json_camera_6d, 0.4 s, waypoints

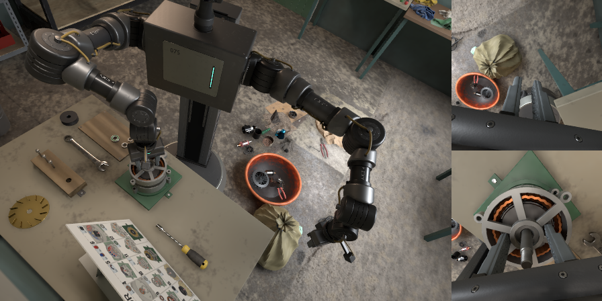R -282 50 947, -18 56 81, -90 24 -37, 54. L 319 338 948, -19 56 81, -95 11 -30, 17. Base. Camera 973, 18 -55 -81
{"right": {"position": [-0.282, 0.050, 0.947], "rotation": [0.395, 0.795, -0.460, -0.900, 0.236, -0.365], "gripper": 0.054}, "left": {"position": [0.319, 0.338, 0.948], "rotation": [0.252, 0.825, -0.506, -0.948, 0.107, -0.299], "gripper": 0.017}, "base": [0.000, 0.000, 0.000]}

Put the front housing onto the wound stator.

{"right": {"position": [-0.282, 0.047, 0.943], "rotation": [0.404, 0.792, -0.458, -0.896, 0.241, -0.374], "gripper": 0.060}, "left": {"position": [0.319, 0.338, 0.949], "rotation": [0.244, 0.825, -0.509, -0.951, 0.099, -0.294], "gripper": 0.017}, "base": [0.000, 0.000, 0.001]}
